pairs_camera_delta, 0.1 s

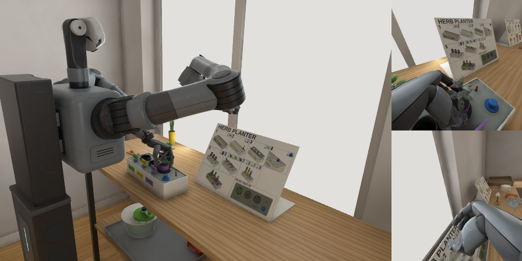R 143 -92 1142, 38 52 76, 82 18 -54, 30, tips 17 24 124, 26 70 125, 6 70 125, -13 40 67. L -141 158 1249, 15 95 -27, -90 2 -43, 26, tips 17 -14 124, 25 -68 125, 6 -45 64, -14 -43 56. Camera 616, 3 -96 -29

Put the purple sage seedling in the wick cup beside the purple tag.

R: position x=+0 y=+0 z=+0 grip=+1 thumb thumb_x=+0 thumb_y=+0 thumb_z=+0 index index_x=+0 index_y=+0 index_z=+0 middle middle_x=+0 middle_y=+1 middle_z=+0 ring ring_x=+0 ring_y=+0 ring_z=-1 | L: position x=+0 y=+0 z=+0 grip=+2 thumb thumb_x=+0 thumb_y=+0 thumb_z=+0 index index_x=+0 index_y=-2 index_z=+0 middle middle_x=+0 middle_y=+0 middle_z=+0 ring ring_x=+0 ring_y=+0 ring_z=+0
